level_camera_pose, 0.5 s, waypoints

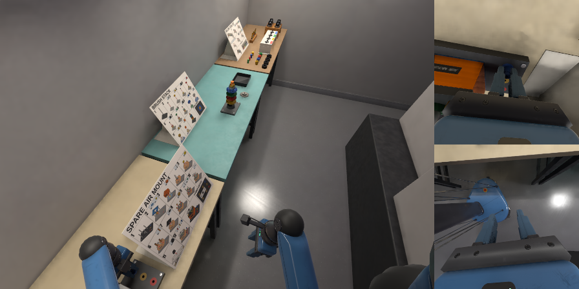R 121 752 208, -31 95 2, 20 5 98, 44. L -325 904 160, 28 96 -10, 36 0 93, 14. Base. Camera 1765, 0 74 67, 100 0 0
R530688302469595502520505598044 L419726290528596490536500593014 B500500500

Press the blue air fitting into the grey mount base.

R530688302470595502520504598044 L419727290528595489536500593000 B500501500
